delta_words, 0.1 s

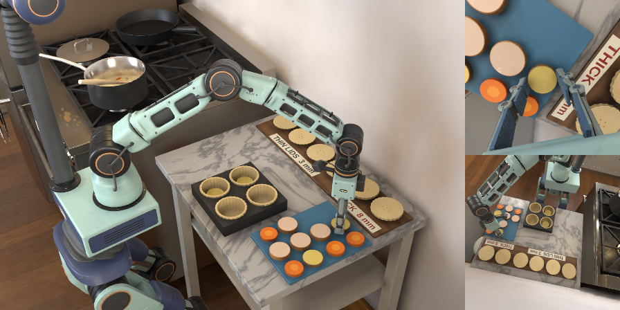R 263 1105 1098, 0 100 0, 27 0 96, 52. Base. Camera 1941, -3 62 79, 100 4 0

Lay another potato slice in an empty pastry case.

R up 6 close 2 B500500500
